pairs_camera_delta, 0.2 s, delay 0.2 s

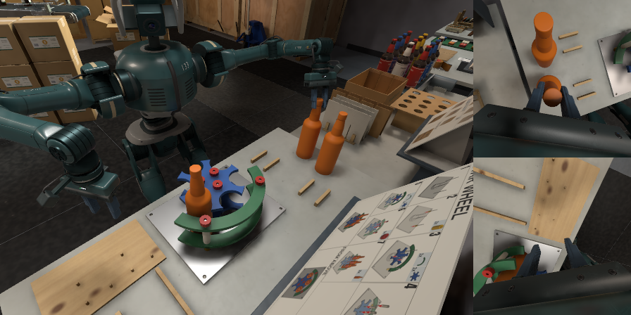R -322 129 613, -4 75 66, -97 -19 16, 48. L 322 -206 976, 6 94 34, -97 13 -22, 31. Base. Camera 724, 3 -76 -65

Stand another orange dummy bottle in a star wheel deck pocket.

R: position x=-1 y=+0 z=+0 rotation rx=+0.0 ry=+0.1 rz=-0.1 | L: position x=-20 y=-19 z=-49 rotation rx=-0.2 ry=+1.1 rz=+0.7 grip=-30
